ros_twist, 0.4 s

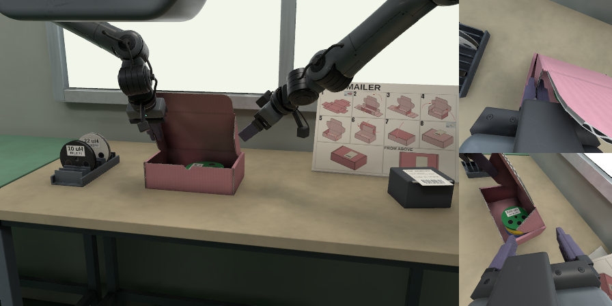R 454 -164 1033, 53 62 -58, 85 -37 38, 83. L 456 114 995, 60 2 -80, 10 -99 5, 6. Base. Camera -644 -338 1285, 94 20 -28, 21 -98 0

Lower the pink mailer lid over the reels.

right_twist: {linear: {x: 0.022, y: 0.046, z: -0.028}, angular: {x: 0.07, y: -0.43, z: 1.01}}
right_gripper: {position: 0.092}
left_twist: {linear: {x: 0.000, y: 0.000, z: 0.000}, angular: {x: 0.00, y: 0.00, z: 0.00}}
left_gripper: {position: 0.000}
cmd_vel: {linear: {x: 0.000, y: 0.000}, angular: {z: 0.000}}
